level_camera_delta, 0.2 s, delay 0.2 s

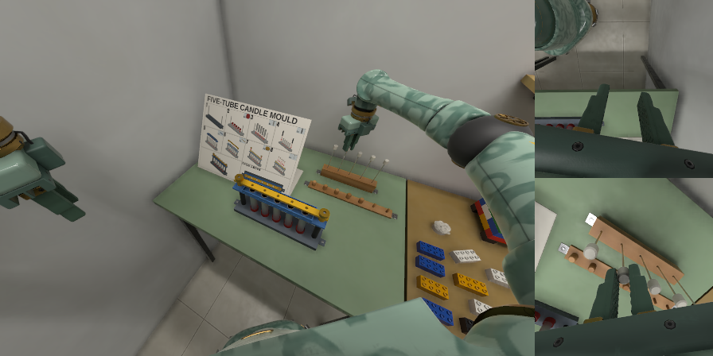R 300 410 526, 1 100 -1, 95 -1 31, 14. L -342 261 171, -1 100 0, -75 0 66, 35. Base. Camera 1379, 0 74 67, 100 0 0

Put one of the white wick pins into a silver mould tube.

R467438482500500500497 L500500500 B500500500
